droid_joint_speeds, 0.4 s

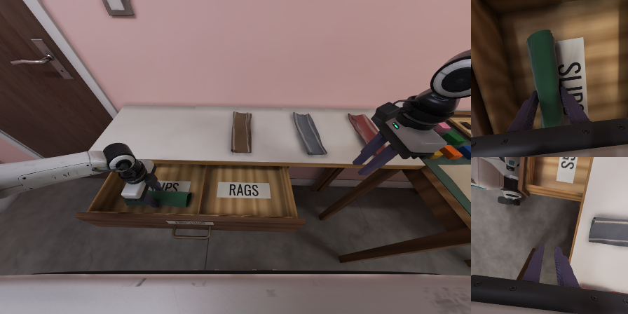R joints 92 74 -88 112 92 -93 -51, 402 -365 902, 0 0 -100, 100 -2 0, 24. L joints 68 60 -98 104 -109 67 -43, 399 308 687, 0 0 -100, 100 -3 0, 50. Torso joints 313. Base. Head 0 52. Camera 145 0 1275, 61 0 -79, 0 -100 0

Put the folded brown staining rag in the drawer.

[0.00, 0.00, 0.00, 0.00, 0.00, 0.00, 0.00, 0.81, 0.10, 0.08, 0.06, 0.13, 0.08, 0.14, 0.00, 0.61, 0.000, 0.000, 0.000, 0.000, 0.00, 0.00]
